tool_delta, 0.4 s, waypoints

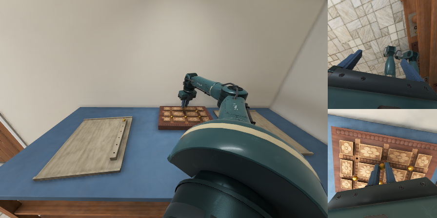R 147 383 714, -8 98 19, 93 0 37, 16. L -379 324 -179, -1 100 0, 54 1 84, 110. Base. Head -57 30. Camera 472, 0 50 87, 100 0 0

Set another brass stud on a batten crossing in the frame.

R498500508500500500493 L500500500499499500500 B500500500 E501500
